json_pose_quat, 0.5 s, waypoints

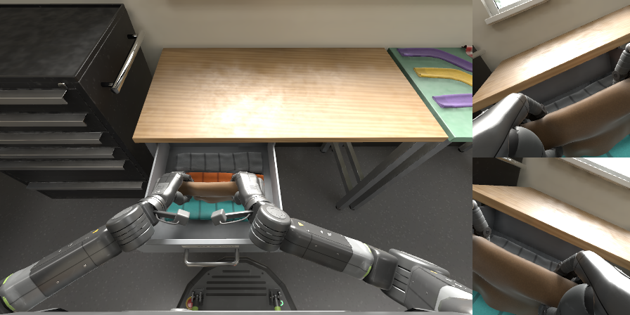R 368 5 738, 24 30 -92, 97 0 25, 18, tips 15 30 124, 21 64 126, 4 64 125, -12 62 122, -28 62 110. L 368 142 738, 24 -30 -92, -97 -1 -25, 17, tips 15 -32 123, 21 -63 125, 4 -65 124, -12 -61 122, -28 -63 109. Base. Head 0 52. Camera 105 1 1322, 55 0 -84, 0 -100 0
{"right": {"position": [0.368, 0.005, 0.738], "rotation": [0.017, -0.680, -0.706, -0.195], "gripper": 0.018, "thumb": [0.015, 0.030, 0.124], "index": [0.021, 0.064, 0.126], "middle": [0.004, 0.064, 0.125], "ring": [-0.012, 0.062, 0.122], "little": [-0.028, 0.062, 0.110]}, "left": {"position": [0.368, 0.142, 0.738], "rotation": [0.017, 0.681, -0.705, 0.198], "gripper": 0.017, "thumb": [0.015, -0.032, 0.123], "index": [0.021, -0.063, 0.125], "middle": [0.004, -0.065, 0.124], "ring": [-0.012, -0.061, 0.122], "little": [-0.028, -0.063, 0.109]}, "base": [0.000, 0.000, 0.000], "head": [0.000, 0.907]}

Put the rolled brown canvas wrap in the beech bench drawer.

{"right": {"position": [0.362, 0.005, 0.731], "rotation": [0.033, -0.684, -0.706, -0.179], "gripper": 0.004, "thumb": [0.016, 0.040, 0.122], "index": [0.021, 0.059, 0.125], "middle": [0.004, 0.063, 0.125], "ring": [-0.012, 0.059, 0.122], "little": [-0.027, 0.060, 0.109]}, "left": {"position": [0.362, 0.142, 0.731], "rotation": [0.035, 0.686, -0.704, 0.183], "gripper": 0.002, "thumb": [0.016, -0.036, 0.122], "index": [0.021, -0.061, 0.124], "little": [-0.028, -0.063, 0.110]}, "head": [-0.002, 0.906]}
